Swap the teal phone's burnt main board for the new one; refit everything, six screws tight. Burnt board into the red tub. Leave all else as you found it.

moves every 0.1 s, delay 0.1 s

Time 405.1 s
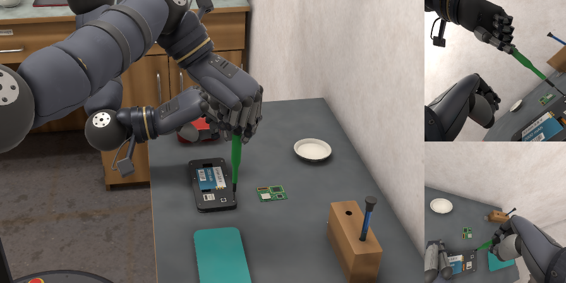C534 R512617429502600498591497459002t515535624i516559625m506545563r490543556l478542550e446570371 L512632458585549518449586507000t521456580i518452625m506457574r490460567l478461560e443593522

R500501501
Rt505526489
hold
hold
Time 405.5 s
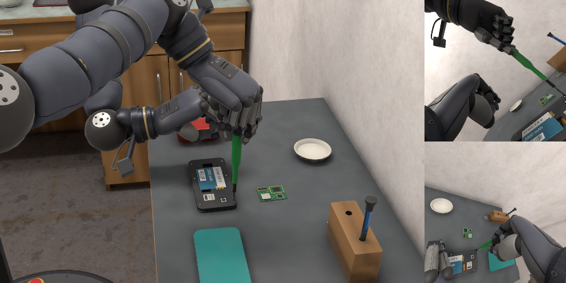C534 R512617429502600498591497459002t515535624i516559625m506545563r490543556l478542550e446570371 L512632458585549518449586507000t521456580i518452625m506457574r490460567l478461560e443593522

R500499500
R500497500
R500497500
hold
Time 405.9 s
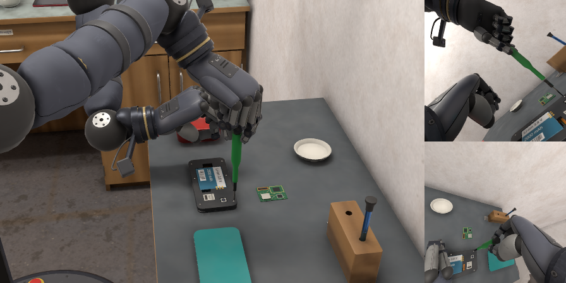C534 R512616429502600498591497459002t516535624i516559625m506545563r490543556l478542550e446570371 L512632458585549518449586507000t521456580i518452625m506457574r490460567l478461560e443593522

R500500501
R500501501
hold
hold
hold
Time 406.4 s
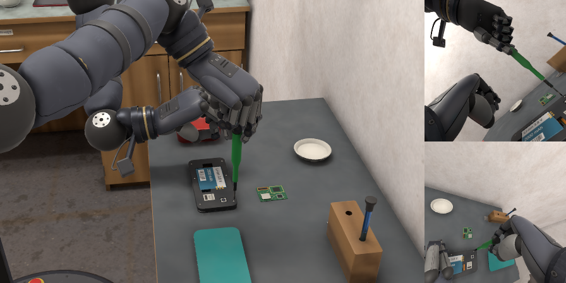C534 R512616430502600498591497459002t516535624i516559625m506545563r490543556l478542550e446570371 L512632458585549518449586507000t521456580i518452625m506457574r490460567l478461560e443593522

R499500499
R499501498
hold
R499501500
R500501500
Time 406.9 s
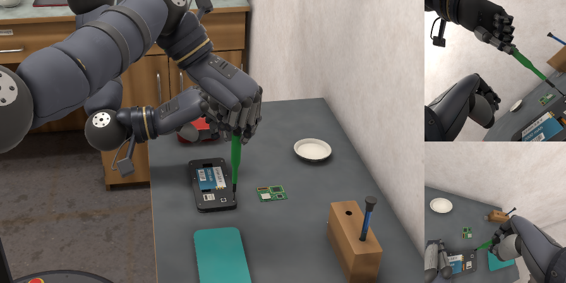C534 R512617429502600498591497459002t516535624i516559625m506545563r490543556l478542550e445570371 L512632458585549518449586507000t521456580i518452625m506457574r490460567l478461560e443593522

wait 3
R500499500
R500498500
hold
R500500501
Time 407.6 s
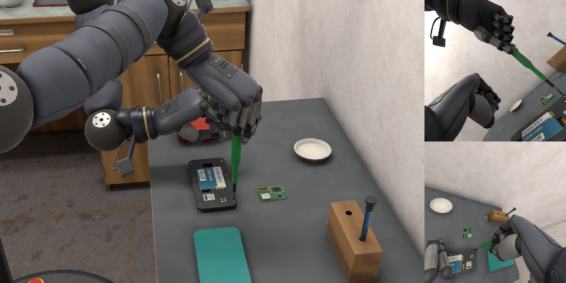C534 R512617429502600498591497459002t516535624i516559625m506545563r490543556l478542550e445570371 L512632458585549518449586507000t521456580i518452625m506457574r490460567l478461560e443593522

R499501501
R499502500
hold
hold
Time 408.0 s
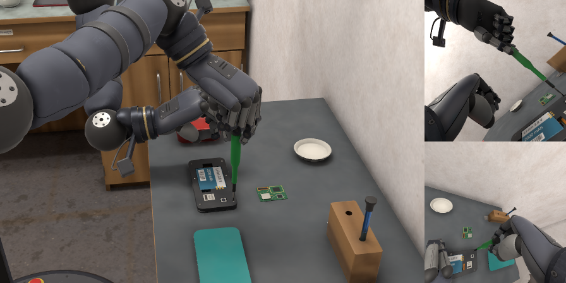C534 R512617429502600498591497459002t516535624i516559625m506545563r490543556l478542550e445571371 L512632458585549518449586507000t521456580i518452625m506457574r490460567l478461560e443593522

hold
R500499500
R500498500
hold
R500500500
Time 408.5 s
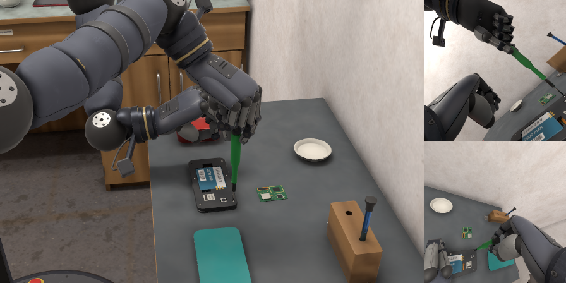C534 R512617429502600498591497459002t516535624i516559625m506545563r490543556l478542550e445570371 L512632458585549518449586507000t521456580i518452625m506457574r490460567l478461560e443593522

R500501500
R500502500
hold
hold
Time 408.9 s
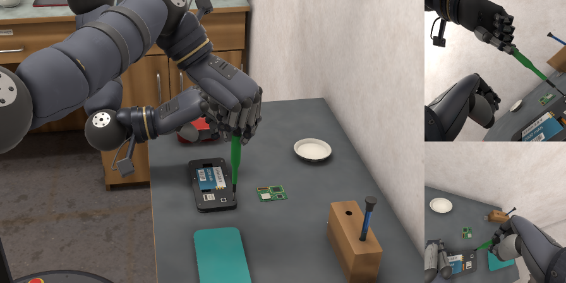C534 R512617429502600498591497459002t516535624i516559625m506545563r490543556l478542550e445571371 L512632458585549518449586507000t521456580i518452625m506457574r490460567l478461560e443593522

hold
R500499500
R500498500
hold
R500500501
R500501501
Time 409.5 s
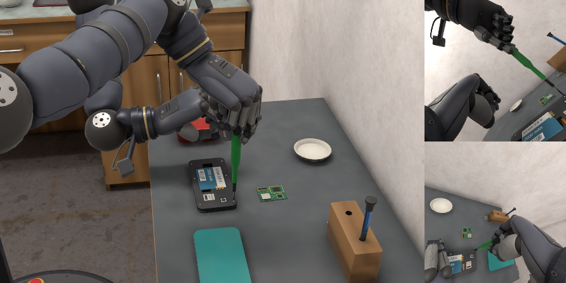C534 R512617429502600498591497459002t516535624i516559625m506545563r490543556l478542550e445571371 L512632458585549518449586507000t521456580i518452625m506457574r490460567l478461560e443593522

R500502500
R500501500
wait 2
R500501500
R499502500
R499503500
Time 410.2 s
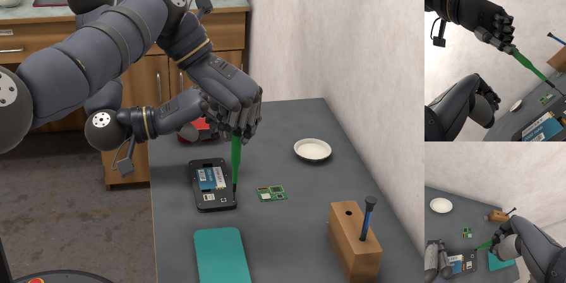C534 R512617429502600498591497459002t516535624i516559625m506545563r490543556l478542550e445571371 L512632458585549518449586507000t521456580i518452625m506457574r490460567l478461560e443593522

R499503500500499500500
R500503500500493501500
R500503500500485501500
R500503499500475500500e494483478
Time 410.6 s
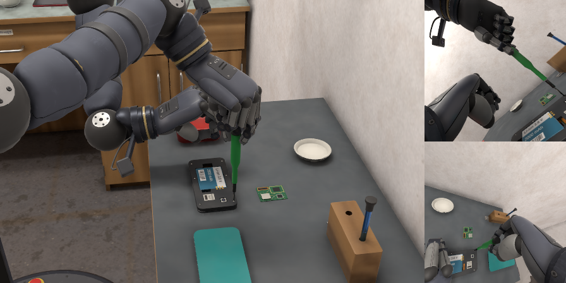C534 R512617429502600498593497463002t516535624i516559625m506545563r490543556l478542550e445570370 L512632458585549518449586507000t521456580i518452625m506457574r490460567l478461560e443593522

R500503499500467500500
R500503499500464501500
R500503499500463501500
R500504500500463500500
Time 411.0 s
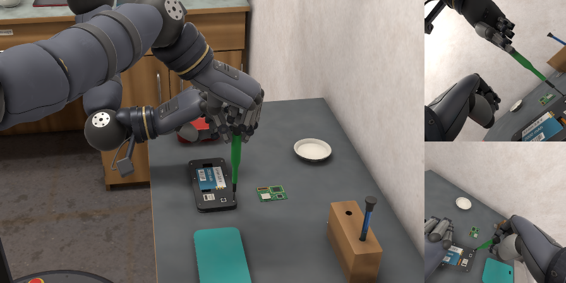C534 R512617429503600499600497505002t516535624i516559625m506545563r490543556l478542550e442562361 L512632458585549518449586507000t521456580i518452625m506457574r490460567l478461560e443594522

R500504500500463500500e502473485
R499504499500464501500
R500504498501464501500
R500504499501465501500
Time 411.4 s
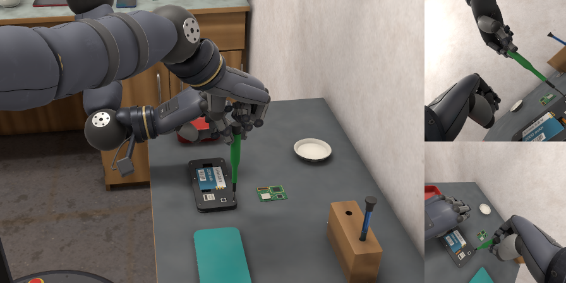C534 R512617430503600500579498561002t516535624i516559625m506545563r490543556l478542550e444548354 L512632458585549518449586507000t521456580i518452625m506457574r490460567l478461560e443593521

R501504499500468500500e517479501
R501504499500468500500e516487505
R501504499500467500500
R499504500500466501500
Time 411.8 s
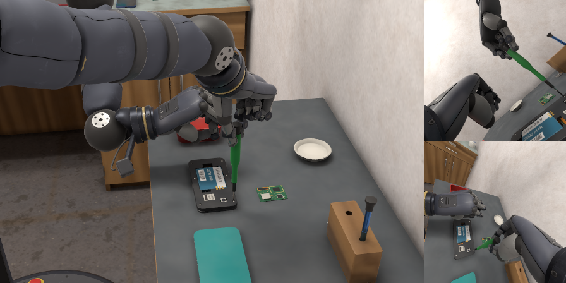C534 R512617430502600501547498588002t516535624i516559625m506545563r490543556l478542550e449543354 L512632458585549518449586507000t521456580i518452625m506457574r490460567l478461560e443593521

R499503500500465501500
R499503500500463501500
R499503500500463500500
R500503500500463500500
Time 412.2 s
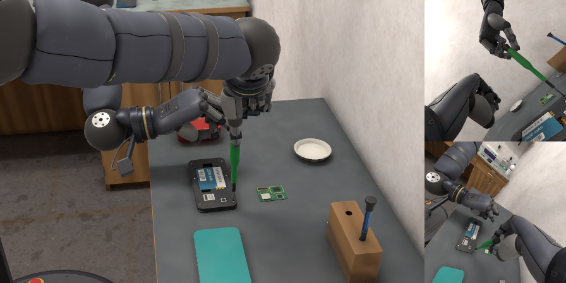C534 R512617430501600502498498600002t516535624i516559625m506545563r490543556l478542550e455545360 L512632458585549518449586507000t521456580i518452625m506457574r490460567l478461560e443593521

R500503500500463501500e523502527
R499503500500463501500
R499503500500463500500
R500503500499463500500e522497531
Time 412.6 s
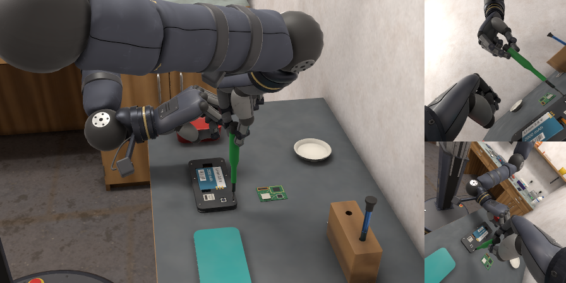C534 R512617430500600503447497585002t516535624i516559625m506545563r490543556l478542550e465547371 L512632458585549518449586507000t521456580i518452625m506457574r490460567l478461560e443593521

R500503499499463500500
R500503499499464501500e520492531
R499503499499464501500
R500503499500463500500
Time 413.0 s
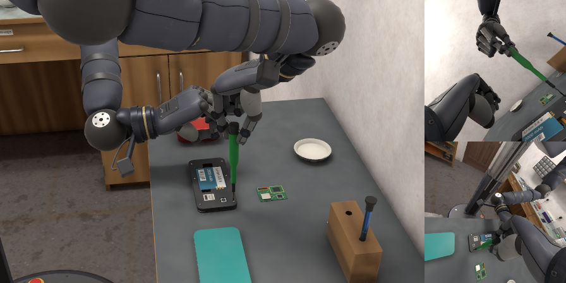C534 R511617430498600502411497546002t516535624i516559625m506545563r490543556l478542550e474545383 L512632458585549518449586507000t521456580i518452625m506457574r490460567l478461560e443593521

R500503499500463500500
R499503499499467500500e509495520
R499503499499474500500
R500503499500484500500
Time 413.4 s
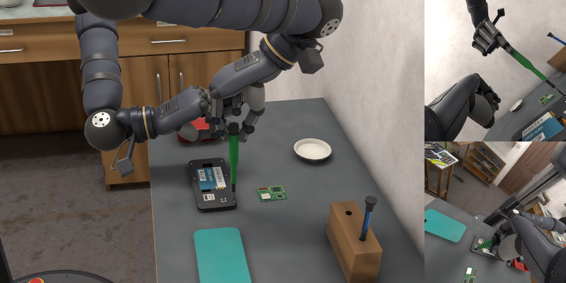C534 R511617430497600501400498492002t516535624i516559625m506545563r490543556l478542550e479542394 L512632458585549518449586507000t521456580i518452625m506457574r490460567l478461560e443593521

R500503500500493500500
hold
hold
hold
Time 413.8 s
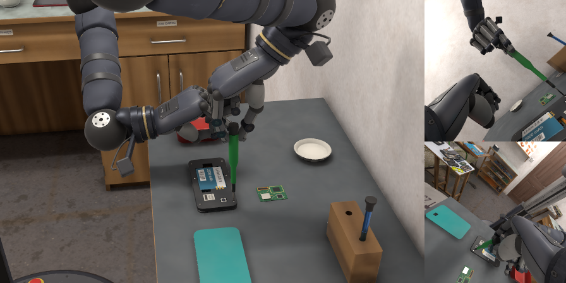C534 R511617430498600500402498482002t516535624i516559625m506545563r490543556l478542550e480542394 L512632458585549518449586507000t521456580i518452625m506457574r490460567l478461560e443593521

R500502500
R500501500
R501499499
R501497499500502501500
R501497500500511501500
R501498501500523502500
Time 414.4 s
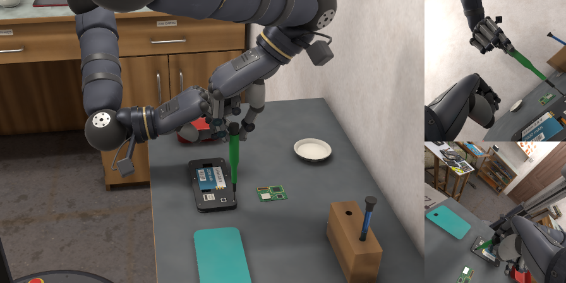C534 R511617430497600500402497483002t516535624i516559625m506545563r490543556l478542550e480542394 L512632458585549518449586507000t521456580i518452625m506457574r490460567l478461560e443593521

R501499499500539501500e493504481
R501500499500550500500
R501500498500555500500
R500500498501556500500e472505453
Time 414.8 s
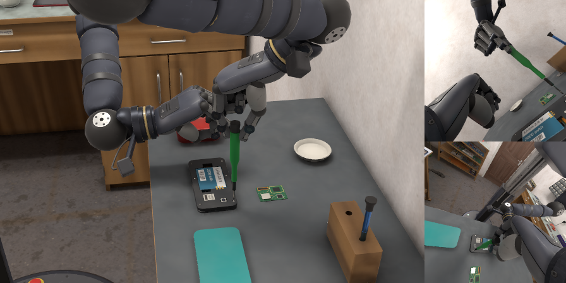C534 R512616430496600502410496543002t516535624i516559625m506545563r490543556l478542550e473544382 L512632458585549518449586507000t521456580i518452625m506457574r490460567l478461560e443593522

R500499499501557500500
R499499499500557500500
R499499499500557499500e463495455
R499499500501555499500
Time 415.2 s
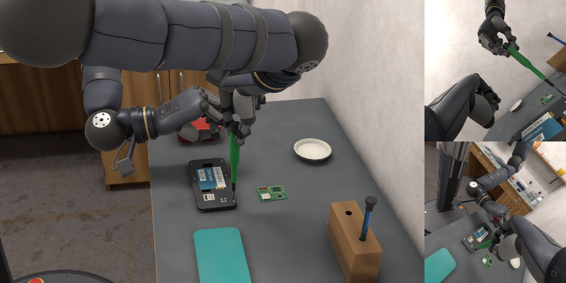C534 R512616429498600504462496592002t516535624i516559625m506545563r490543556l478542550e463545367 L512632458585549518449586507000t521456580i518452625m506457574r490460567l478461560e443593521

R499499500501545499500e476485472
R499499500501535499500
R500499501500530499500
R499500501500529500500
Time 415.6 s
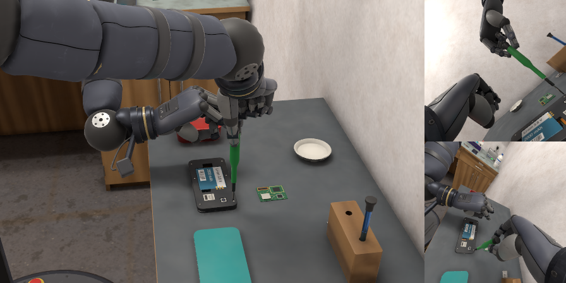C534 R512616429502600504534496594002t516535624i516559625m506545563r490543556l478542550e451539354 L512632458585549518449586507000t521456580i518452625m506457574r490460567l478461560e443593522

R498500501501528500500e490502494
R498499501501527500500e484516495
R499500500500527500500e481527498
R500500500500529500500e480534502
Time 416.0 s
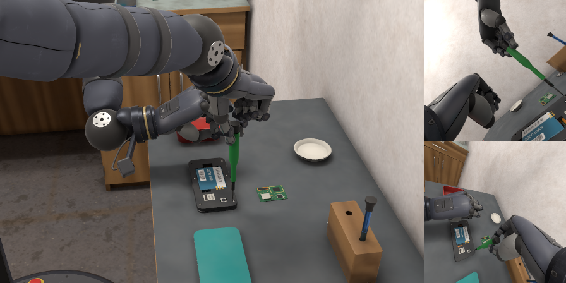C534 R512616429503600503564496576002t516535624i516559625m506545563r490543556l478542550e447541352 L512632458585549518449586507000t521456580i518452625m506457574r490460567l478461560e443593522

R500500501500537500500e478545510
R500500500499545500500t502525489i505473487
R500500499499551499500
R501499501499554499500
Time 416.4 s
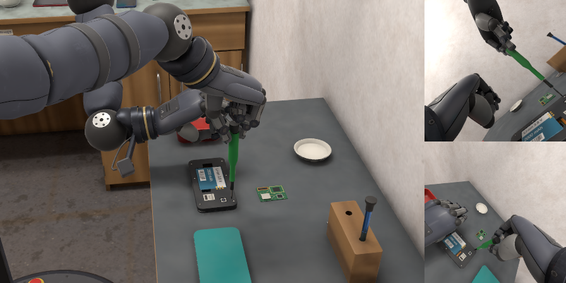C534 R511616429504600501597496524002t516535624i516559625m506545563r490543556l478542550e439561359 L512632458585549518449586507000t521456580i518452625m506457574r490460567l478461560e443593521

R500499501499548499500
R500500501499537500500
R500501501499522500500
R499501501499509500500
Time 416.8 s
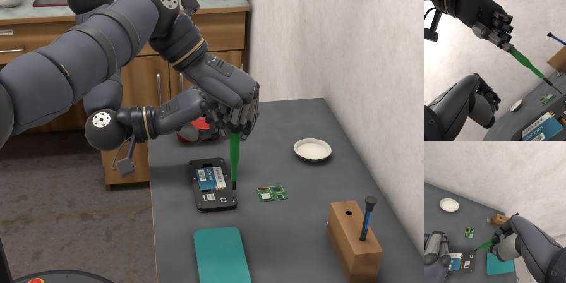C534 R511616429504600499594495466002t516535624i516559625m506545563r490543556l478542550e441572370 L512632458585549518449586507000t521456580i518452625m506457574r490460567l478461560e443593521

R499501500
hold
R500501500
hold
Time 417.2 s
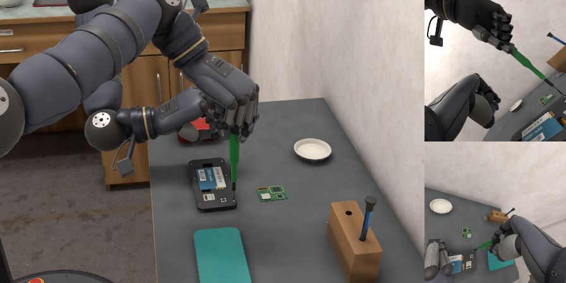C534 R511616429504600498591495459002t516535624i516559625m506545563r490543556l478542550e442573372 L512632458585549518449586507000t521456580i518452625m506457574r490460567l478461560e443593521

R500500501
hold
hold
hold
R500501500
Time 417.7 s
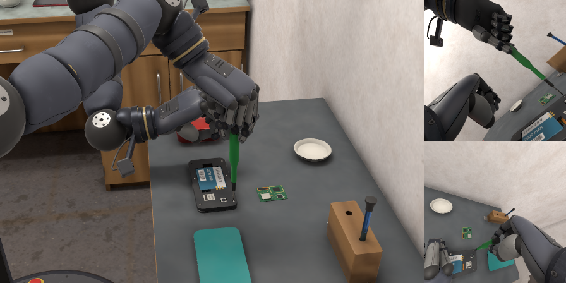C534 R511616429504600497591495459002t516535624i516559625m506545563r490543556l478542550e442573372 L512632458585549518449586507000t521456580i518452625m506457574r490460567l478461560e443593521

hold
R499502500
hold
R500501500
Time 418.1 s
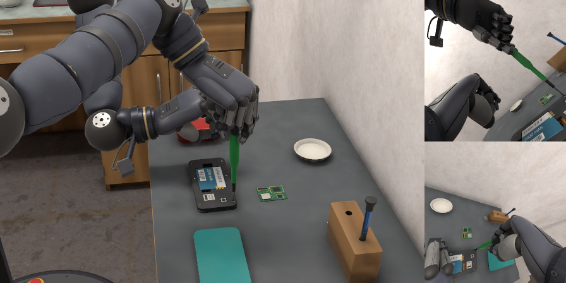C534 R511617429504600497591495459002t516535624i516559625m506545563r490543556l478542550e442574372 L512632458585549518449586507000t521456580i518452625m506457574r490460567l478461560e443593521

hold
hold
R500499500
R500498500
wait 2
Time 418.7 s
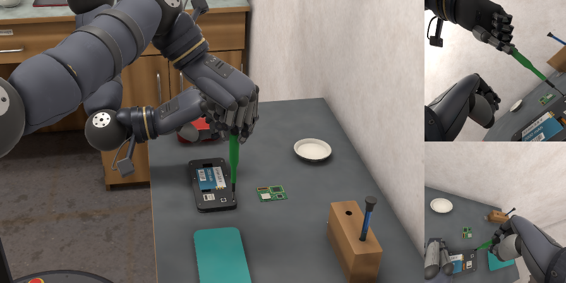C534 R511617429504600497591495459002t516535624i516559625m506545563r490543556l478542550e442574372 L512632458585549518449586507000t521456580i518452625m506457574r490460567l478461560e443593521

R500501500
R500502500
hold
hold
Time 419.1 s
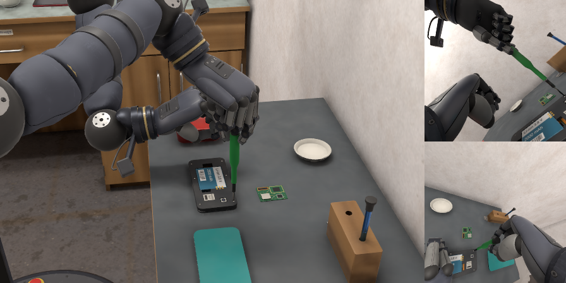C534 R511617429504600497591495459002t515535624i516559625m506545563r490543556l478542550e442574372 L512632458585549518449586507000t521456580i518452625m506457574r490460567l478461560e443593521

hold
R499499500t504525490
R500498500
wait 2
R500501501
R500502501
